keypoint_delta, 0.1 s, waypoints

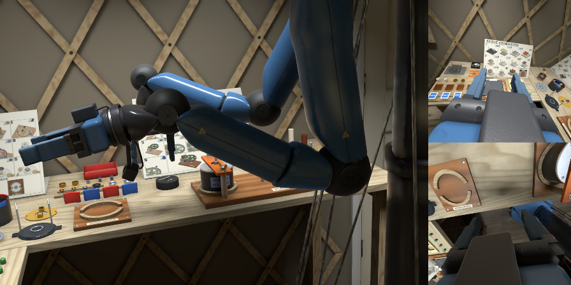R -192 363 1214, 0 100 0, 96 0 27, 92. L -303 186 718, -98 20 -10, -10 0 100, 56. Base. Camera 531, -2 26 97, 100 7 0

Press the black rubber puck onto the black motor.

R500513530499499499499500499 L499499500500502500500501500 B500500500
